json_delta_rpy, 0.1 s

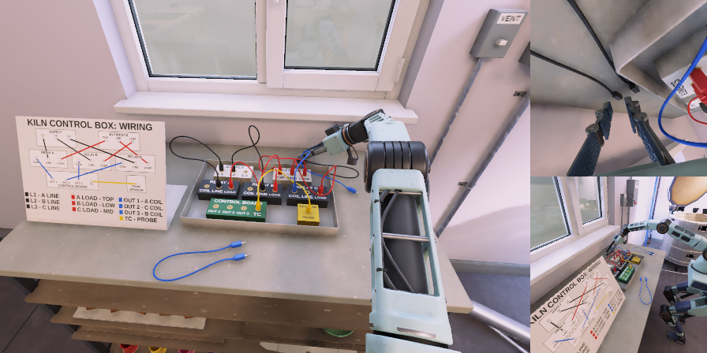R 814 56 41, 39 63 -67, -85 53 1, 28. Base. Camera 5 142 588, 77 6 -63, 8 -100 0

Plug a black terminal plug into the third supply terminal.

{"arm": {"position": {"x": 0.8, "y": 1.1, "z": -4.8}}}
